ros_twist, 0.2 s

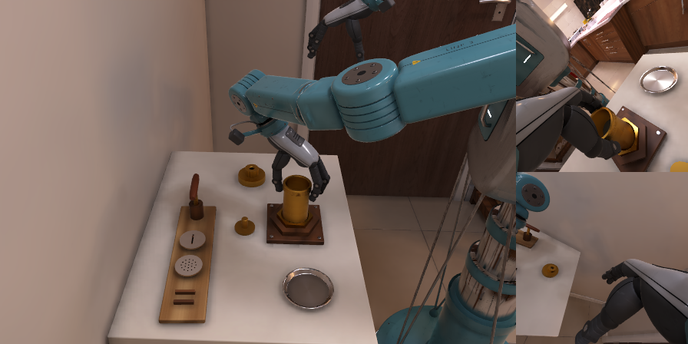R 468 -67 290, 0 0 -100, 100 0 0, 96, tips 15 -13 123, 21 106 124, 4 106 125. L 445 201 99, 0 0 -100, 99 13 0, 57, tips 16 -11 124, 24 -83 125, 6 -83 125. Base. Camera 208 888 657, 35 -74 -58, -90 -44 1

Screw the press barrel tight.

right_twist: {linear: {x: 0.000, y: 0.000, z: 0.000}, angular: {x: 0.00, y: 0.00, z: 0.00}}
right_gripper: {position: 0.096}
right_thumb: {thumb_x: 0.000, thumb_y: 0.000, thumb_z: 0.000}
right_index: {index_x: 0.000, index_y: 0.000, index_z: 0.000}
right_middle: {middle_x: 0.000, middle_y: 0.000, middle_z: 0.000}
left_twist: {linear: {x: -0.002, y: 0.002, z: -0.005}, angular: {x: 0.01, y: 0.00, z: 2.20}}
left_gripper: {position: 0.058}
left_thumb: {thumb_x: 0.000, thumb_y: 0.000, thumb_z: 0.000}
left_index: {index_x: 0.000, index_y: 0.010, index_z: 0.000}
left_middle: {middle_x: 0.000, middle_y: 0.000, middle_z: 0.000}
cmd_vel: {linear: {x: 0.000, y: 0.000}, angular: {z: 0.00}}
